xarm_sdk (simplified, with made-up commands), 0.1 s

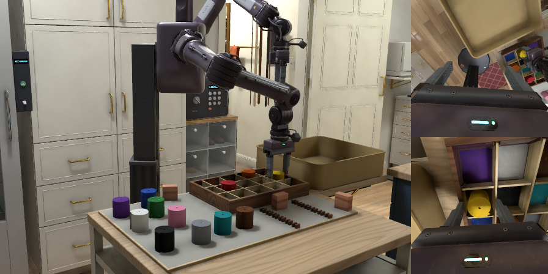R 400 -323 70, -1 0 -100, -84 -55 0, 64. L 441 -55 373, 0 0 -100, 0 -100 0, 110. Base. Camera 108 -1868 523, 2 98 -21, 100 -2 1
right.set_servo_cartesian([399.6, -323.0, 69.5, 179.8, 0.3, -56.8])
right.set_gripper_position(496)
left.set_servo_cartesian([440.9, -55.4, 373.2, -179.8, 0.2, 0.0])
left.set_gripper_position(850)
base.move(0.0, 0.0, 0.0)

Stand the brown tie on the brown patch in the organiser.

right.set_servo_cartesian([399.0, -322.9, 76.5, 179.8, 0.3, -56.8])
left.set_servo_cartesian([440.8, -55.2, 373.2, -179.9, 0.1, 0.0])
base.move(0.0, 0.1, 0.0)
